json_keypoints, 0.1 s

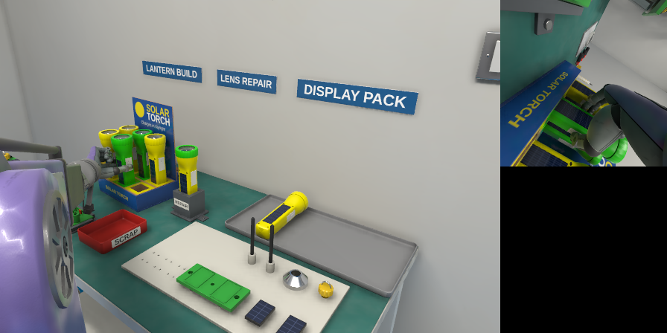R 558 705 105, 99 2 -16, -2 100 1, 35, tips 15 21 122, 24 70 123, 6 71 123, -8 29 64, -17 31 56. Base. Camera 83 -202 490, 70 61 -37, 67 -75 2
{"arm": {"points": [439.3, 703.3, 124.2, 558.2, 677.9, 104.8, 557.3, 733.0, 105.6], "thumb": [14.7, 20.6, 121.8], "index": [23.7, 70.5, 123.1], "middle": [6.2, 71.1, 122.6], "ring": [-7.6, 28.7, 63.7], "little": [-17.0, 31.2, 56.2]}, "base": [0.0, 0.0, 0.000]}

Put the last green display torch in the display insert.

{"arm": {"points": [439.1, 703.2, 123.5, 558.0, 677.6, 104.0, 557.1, 733.1, 104.7], "thumb": [14.7, 19.8, 121.8], "index": [23.6, 71.4, 123.1], "middle": [6.8, 71.6, 122.6], "ring": [-7.8, 28.5, 63.1], "little": [-16.3, 30.9, 57.7]}}
